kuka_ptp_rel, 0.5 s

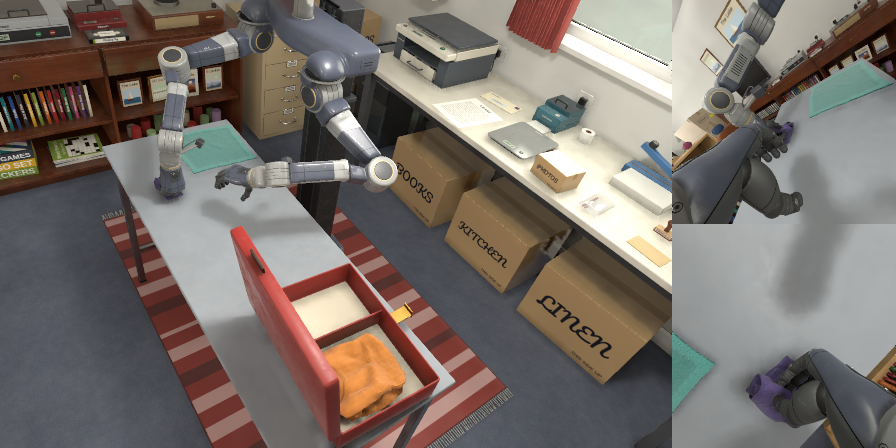R joints -5 77 -105 54 80 -81 -34, 491 -31 36, 9 -76 -64, -7 64 -77, 7, tips 16 37 123, 21 59 125, 4 60 125, -13 55 121, -27 57 110. L joints 100 59 -108 115 100 -54 -62, 350 179 111, 12 -28 -95, -38 87 -31, 59, tips 15 -10 124, 21 -84 125, 4 -84 125, -13 -85 122, -28 -87 109. Torso joints 557. Base. Camera 862 1267 1120, -49 -55 -68, -82 56 13

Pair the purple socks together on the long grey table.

R: PTP_REL {A1 -0.37, A2 0.37, A3 0.39, A4 -0.10, A5 0.17, A6 -0.53, A7 0.06}
R: GRIP(21.1)
R: SET_thumb({thumb_x -0.7, thumb_y -16.3, thumb_z 3.1})
R: SET_index({index_x 0.3, index_y 10.8, index_z 1.1})
R: SET_middle({middle_x -0.1, middle_y 6.7, middle_z 0.3})
R: SET_ring({ring_x 0.0, ring_y 10.9, ring_z -0.1})
R: SET_little({little_x -0.1, little_y 9.8, little_z 0.0})
L: GRIP(59.6)
